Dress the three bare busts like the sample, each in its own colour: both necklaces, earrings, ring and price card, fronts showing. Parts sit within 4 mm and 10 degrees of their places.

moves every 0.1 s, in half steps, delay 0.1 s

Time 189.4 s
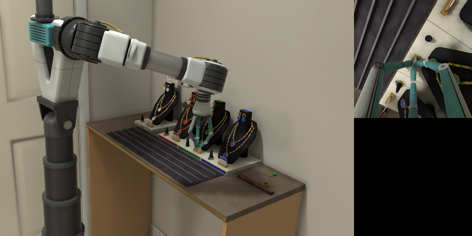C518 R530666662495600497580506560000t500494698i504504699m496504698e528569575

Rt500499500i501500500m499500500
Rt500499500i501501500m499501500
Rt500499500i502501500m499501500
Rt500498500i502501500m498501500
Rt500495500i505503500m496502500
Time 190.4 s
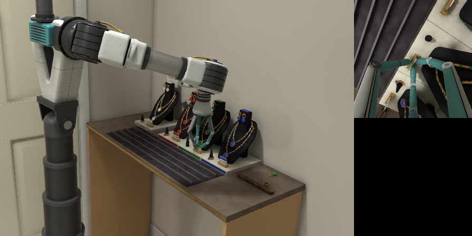C518 R530666662495600497580506560015t500486699i512507700m488507699e528569575

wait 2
R498470499e505482498
R500446500t500497500i502501500m498502501e508470495
R504436495501502498500t500495500i505502500m496503501
R509446486501504496500i504502500
R526460461502506494500
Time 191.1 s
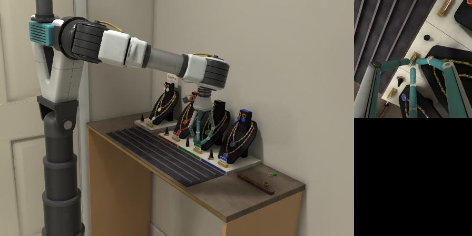C518 R530659662496600497580505560020t500483700i514508700m486508700e529565574

R545468432503508493500
R564476400504512491500
R575482381504514491500e500480382
R585488374504516491500e493476378
R594490377504514489500e488478386
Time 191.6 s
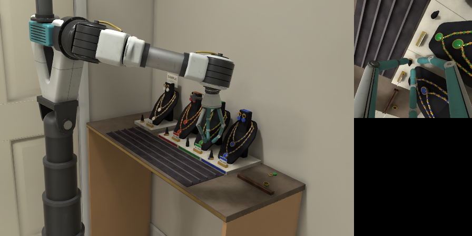C518 R542653646501600500584499554025t500481700i517509700m484510700e530561557

R607494389504514489500e485482404
R618500404504514489500e486490430
R632506428504514491500e492494465
R641512449504512491500
R649518475505510493500
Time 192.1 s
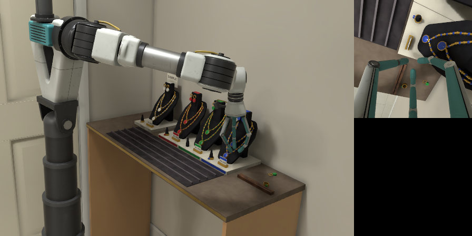C518 R567653624509600503589491544025t500481700i517509700m484510700e528557538

R649524491505508493500
R637538499503508493500
R620550501503506493500
R579560500
R543558499502504494500
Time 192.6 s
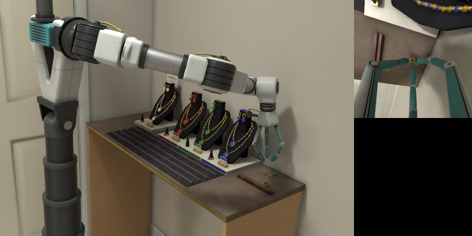C518 R598660621512599505592487538025t500481700i517510700m484510700e530562551

R515540501
hold
hold
R496498500
hold
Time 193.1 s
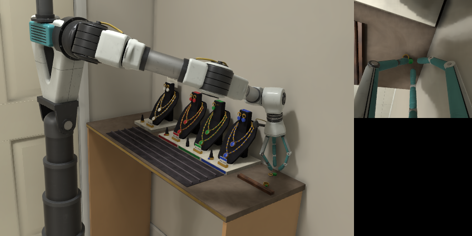C518 R605668621514599506592484536025t500481700i517510700m484510700e529567557

R496500499
R496512500
R494526500498498499500e500512523
R491530501
R488522498
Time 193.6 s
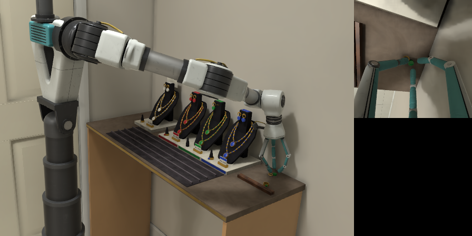C518 R605671621515599506592484537025t500481700i517510700m484510700e529568558

R477512498500500500500
R467502496
R461500496t500498500
R461498496
R469494497t500497501
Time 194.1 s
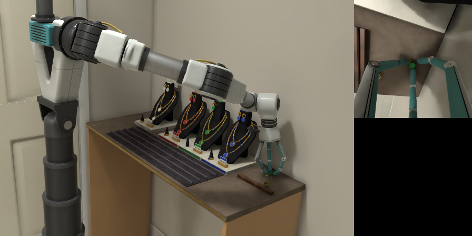C518 R600674620515599505592484537024t500483699i517510700m484510700e529568555

R480486497t500496501
R490470498
R496458500t500499500
R497462501t500501500
hold
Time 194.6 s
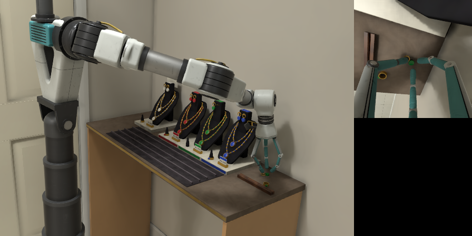C518 R597669620515599506592484537026t500479700i517510700m484510700e529566550

hold
hold
R497496501497486501500
R498496499494472504500
R498496499492454505500
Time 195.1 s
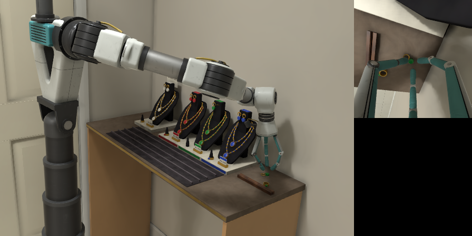C518 R597668620514599505590485541026t500480700i517510700m484510700e529565550

R501498498489442506500
R501498498488432508500e504498540
R501496498489430511500
R501496498491432512500
R501496498494436510500
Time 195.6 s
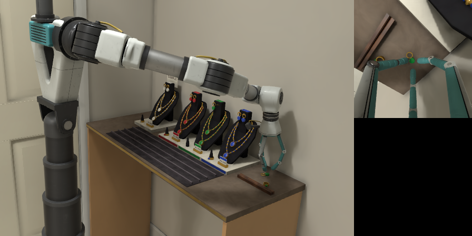C518 R597668619506600502563495577026t500480700i517510700m484510700e530565556

R501498498495446507500
R498496499496460505500
R496498499497476503500
hold
hold
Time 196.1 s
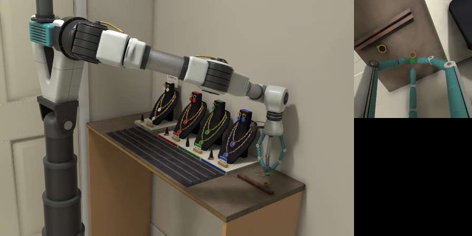C518 R597668619500600500535500594026t500480700i517510700m484510700e530565562

R496496500
hold
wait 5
R494510500
R494524500
R494532500500498500500
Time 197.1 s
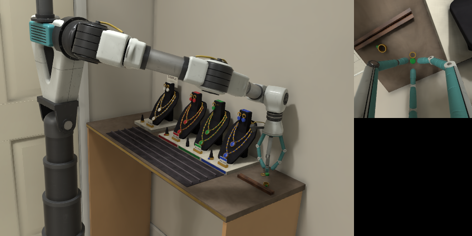C518 R597669619500600500535500594026t500480700i517510700m484510700e530566562

R496530499
R496518499
hold
Rm499500500
hold
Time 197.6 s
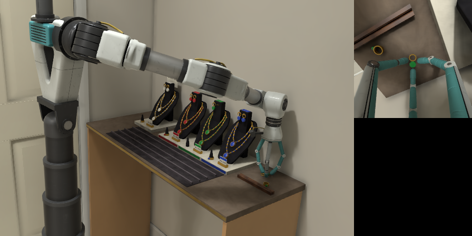C518 R597674619500600500534500594025t500480700i516510700m484509700e529569565

Rt500501500
Rt500504500i498499500m502498500
Rt500506500i496497500m504497500
Rt500506500
Rt500506500i496497500m505498500
Rt500506500i496498500m505498500
Rt500506500i495498500m505498500
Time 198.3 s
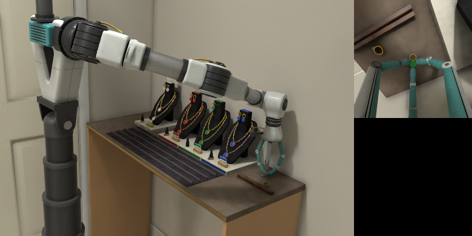C518 R597674619500600500534500594015t500486700i513507700m488507700e529569565

Rt500504498i495497498m504497498
Rt500507497i490494496m509494496
hold
Ri491496496
R494496498i491496497m509496497
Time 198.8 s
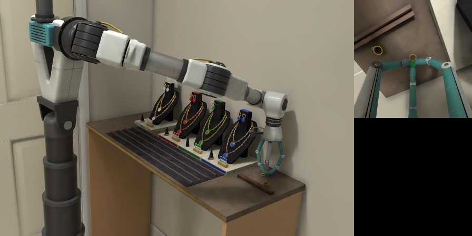C518 R597674619500600500534500594012t500488700i512506699m489506699e529569565

R496478499
R496460499e504478491
R496460499
R494474500
hold
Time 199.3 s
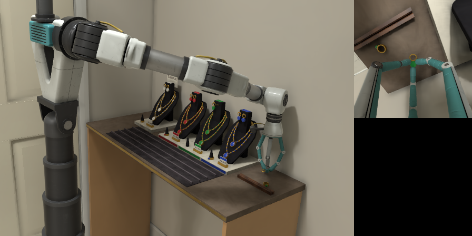C518 R597670619500600500534500594012t500488700i512507699m489507699e529566563

hold
hold
R494480500505484493500
R490464498509468486500
R480456497510448478500
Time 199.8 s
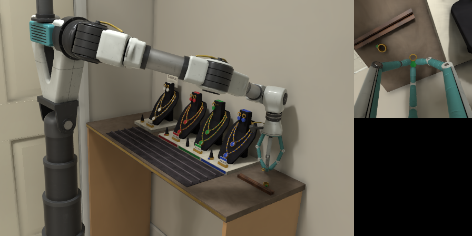C518 R597668619502600501529498596012t500488700i512507699m489507699e530565561

R470456499513434473500
R461462502510426468500
R455468504509424465500
R451472505506424462500
R448476506502424460500e479484421
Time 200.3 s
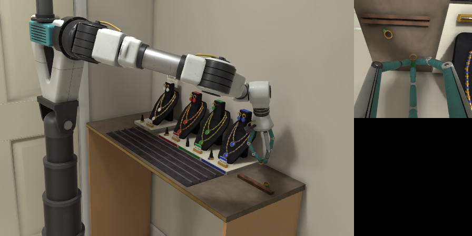C518 R592660620520597514478490597012t500488699i512507699m489507699e528560539

R448478508499426457500
R450480509496428455500
R447482510493430452500
R446482512489430451500
R444480517488432448500
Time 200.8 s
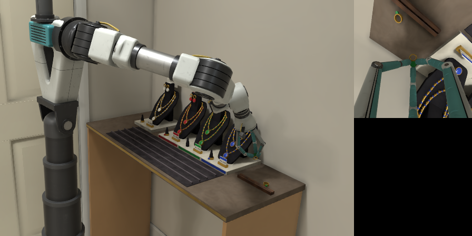C518 R583655623540587529430509570012t500488699i512507699m489507699e523558524

R445480522485434445500
R442478529483438444500
R442476534480440441500
R439474541476444439500
R437472547475446437500
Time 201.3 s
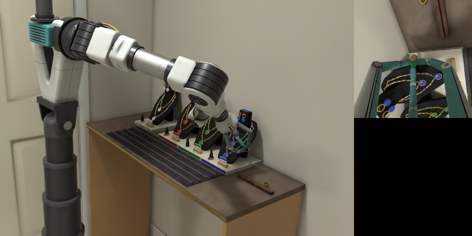C518 R572650629556572541417549528012t500488699i512507699m489507699e519560517

R436470555473450436500
R437468559471452435500e512524537
R433466569468456432500
R433462575466460431500
R429460584464464431500
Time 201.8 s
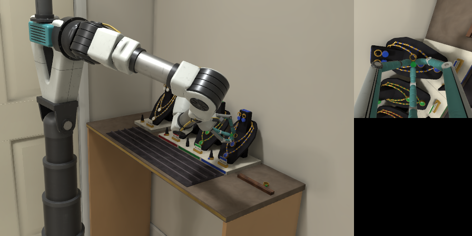C518 R559642642569551551448585486012t500488699i512507699m489507699e521566524

R430460587463468430500
R433462590463472430500
R438462590461474427500e514534610
R448466587459478427500e510526613
R457468584459482427500e506520614
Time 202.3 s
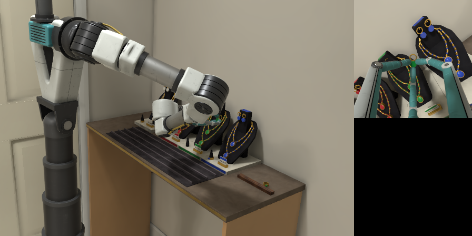C518 R546633661578526557503589454012t500488699i512507699m489507699e525575545

R474478578459488429500
R490484571460492431500
R507492554466496442500
R517498539474498456500
R516500521485498473500
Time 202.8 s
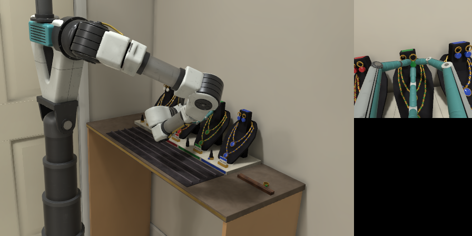C518 R543628677580503559546560434012t500488699i512507699m489507699e525580568

hold
hold
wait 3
R498498499
R498500499
hold
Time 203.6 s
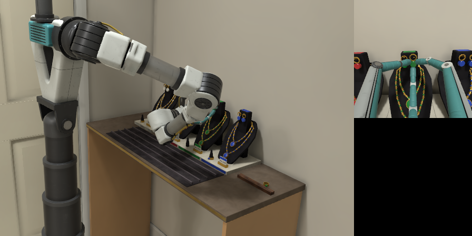C518 R545628679580499560552552432012t500488699i512507699m489507699e525580571

hold
hold
R507498505502502501500
R514500508
R515502510
R512506509
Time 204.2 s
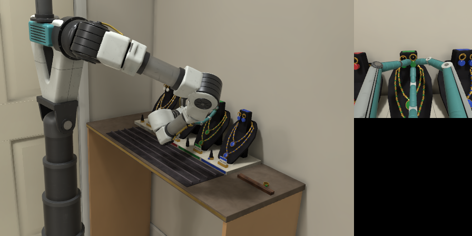C518 R546629679580499559551553432012t500488699i512507699m489507699e524580571

R504508506499500502500
R500508504
hold
hold
hold
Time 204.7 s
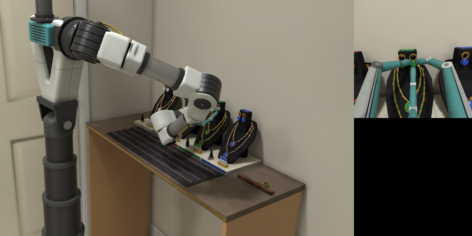C518 R548630680581499559550553432012t500488700i512507700m490506699e524581572

Rt500503499i495498498m504498498
Rt500501500i499500500m499500500
Rt500499500i501501500
Rt500498500i501501500m498501500
Rt500498500i501501500
Rt500497500i502501500m497502500
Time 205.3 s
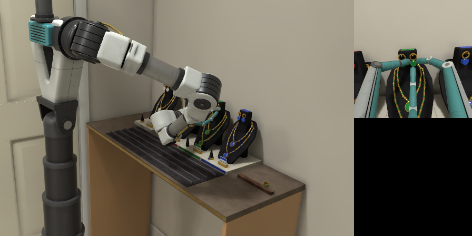C518 R548631681581500559550553432016t500486700i514508700m489507699e524581572

Ri502501500
Ri501501500
hold
Rm499500500
R493496497
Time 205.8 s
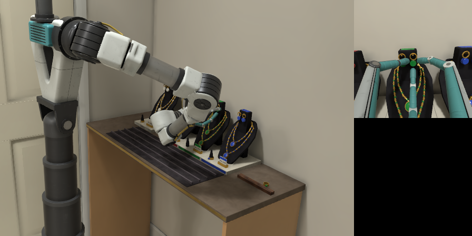C518 R548631681581500559550553432022t500483700i516509700m486508699e524581572

R486496492
R480498486
R473498481e500500494
R474498484
hold
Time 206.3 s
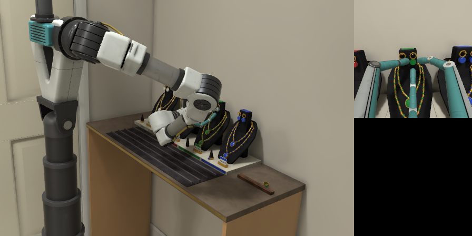C518 R546631678581500559550553432022t500483700i516509700m485508699e524581571

R491498496
hold
hold
hold
R490498488500502511500t500498500i501501500m498501500
R486498469501502524500
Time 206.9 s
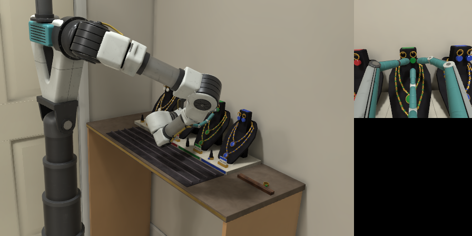C518 R544631677581500559550553432022t500483700i516509700m485508699e524581571

R501502442501506541500
R523508419503508555500
R549514401501514565500
R566520390500518573500e506424357
R575520387499524575500e498416360
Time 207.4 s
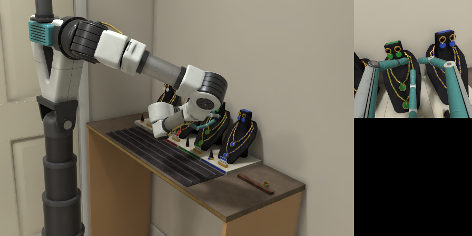C518 R547634664580525555528566430026t500481700i517510700m483509700e527575554

R580522387500528573500e488420369
R583524388498532572500e482426390
R586524387495536569500
R585524389492540565500
R585526389488544564500
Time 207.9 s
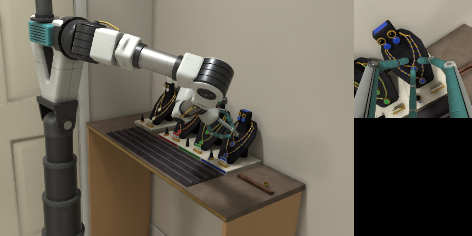C518 R565643638565566539475566429026t500481700i517510700m483509700e525558528

R587528390485548561500
R587530390483550560500
R586534392480552557500
R583540395478552552500
R575550404477548545500e531498580
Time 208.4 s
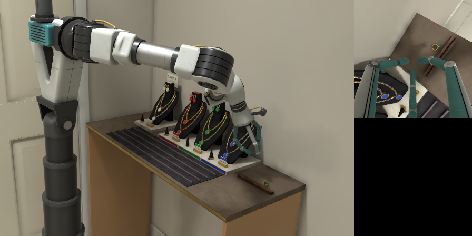C518 R583652612537592512428537442026t500481700i517510700m483509700e524550525

R561560418477542538500
R540562445482530525500
R520558469489518513500
R505540487
hold
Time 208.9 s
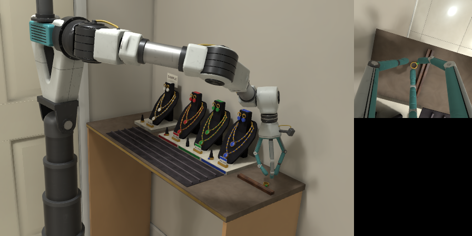C518 R595665595512599491408508462026t500481700i517510700m483509700e529552540

hold
hold
hold
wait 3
R496494500
hold
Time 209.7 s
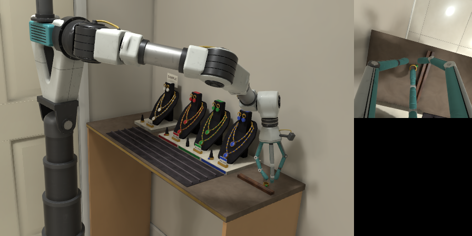C518 R595668595512599490408508463026t500481700i517510700m483509700e529554541

hold
hold
hold
R496512500
R496526500
R496530500
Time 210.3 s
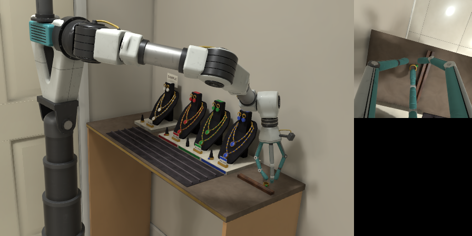C518 R595669595512599490408508463026t500481700i517510700m483509700e529554541

R498522499
hold
R498504499
R502500501
R510500502
